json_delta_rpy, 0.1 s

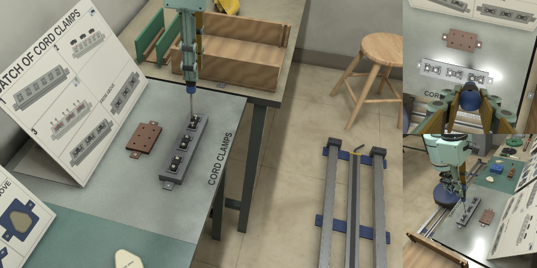R 621 -643 226, 0 0 -100, 8 -100 0, 32. Camera 394 28 726, 21 -67 -71, -96 -29 0

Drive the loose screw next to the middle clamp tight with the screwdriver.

{"arm": {"position": {"x": 0.0, "y": -2.1, "z": 0.4}, "rotation": {"roll": 0.2, "pitch": -0.2, "yaw": 8.7}, "grip": 0.00}}
